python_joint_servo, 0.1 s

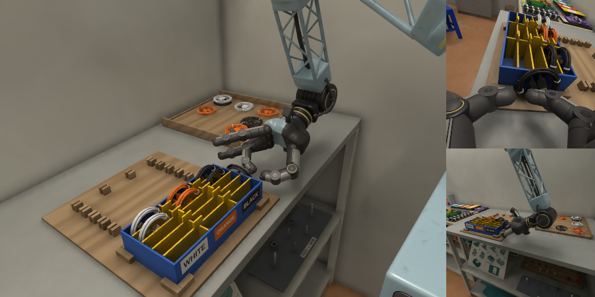R joints 4 56 -31 120 71 90 -102, 523 -22 914, 2 90 -43, 98 6 17, 13, tips 0 -19 158, 30 125 157, 0 17 160, -30 123 158. Torso joints 550. Base. Camera 136 476 1339, 62 -62 -49, -73 -68 -5
arm.servo_j([0.073, 0.970, -0.537, 2.098, 1.232, 1.579, -1.783])
arm.gripper.move(0.013)
arm.move_thumb(0.000, -0.019, 0.158)
arm.move_index(0.030, 0.125, 0.157)
arm.move_middle(0.000, 0.017, 0.160)
arm.move_ring(-0.030, 0.123, 0.158)
torso.move(0.550)
base.move(0.000, 0.000, 0.000)

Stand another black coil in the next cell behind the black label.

arm.servo_j([0.026, 0.934, -0.568, 2.079, 1.174, 1.541, -1.862])
arm.move_index(0.030, 0.124, 0.157)
arm.move_ring(-0.030, 0.124, 0.157)
torso.move(0.551)
